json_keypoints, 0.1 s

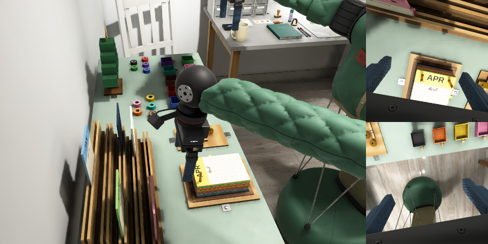R 608 -206 314, 0 0 -100, 0 -100 0, 110. L 874 234 144, 12 -1 -99, -7 -100 0, 110. Camera 1006 752 684, -19 -76 -62, -97 24 1
{"right": {"points": [608.4, -205.8, 433.5, 608.1, -140.9, 313.5, 608.0, -270.9, 313.6]}, "left": {"points": [859.0, 235.0, 262.8, 869.2, 169.5, 143.5, 878.3, 299.2, 143.9]}}

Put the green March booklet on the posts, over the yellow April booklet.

{"right": {"points": [607.9, -205.6, 433.8, 607.7, -140.8, 313.7, 607.7, -270.8, 313.8]}, "left": {"points": [861.5, 251.2, 267.0, 891.0, 183.9, 152.0, 900.6, 313.6, 152.1]}}
